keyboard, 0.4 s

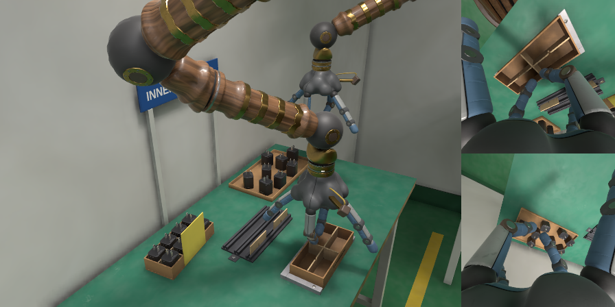R 273 489 1189, 0 100 0, -80 0 -60, 15, tips 0 -17 179, 146 0 157, 0 17 179, -146 0 157. L 190 611 755, 1 100 1, -50 1 -87, 16, tips 0 18 178, 134 0 167, 0 -17 179, -135 0 166. Camera 682, -2 45 89, 100 4 0

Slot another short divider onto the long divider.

L> a25 r7 w7 i1 q16 index 5 0 -5 ring -6 0 -5
